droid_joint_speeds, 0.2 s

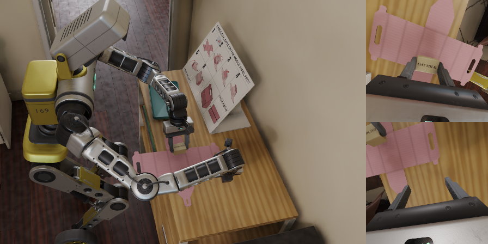R joints 68 40 -52 62 -96 98 -77, 550 -278 94, -3 34 -94, 100 9 0, 88. L joints 60 -2 -64 85 -123 94 -5, 418 -122 66, 5 -28 -96, -98 -19 0, 51. Torso joints 285. Base. Camera 255 -1052 1316, 12 64 -76, 99 -10 6

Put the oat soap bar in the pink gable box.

[0.00, 0.00, 0.00, 0.01, 0.00, 0.00, 0.00, 0.20, 0.12, -0.58, -0.18, -0.96, 0.00, -0.38, -0.48, 0.66, 0.000, 0.000, 0.000, 0.00]
